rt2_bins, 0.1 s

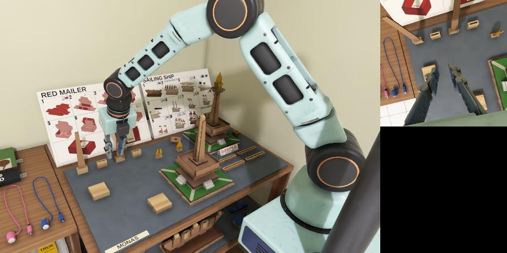R 574 270 165, 31 -1 -95, -1 -100 1, 27. Base. Camera -141 525 674, 69 -55 -48, -59 -81 8

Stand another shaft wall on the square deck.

0 143 142 129 128 125 128 205 128 128 128
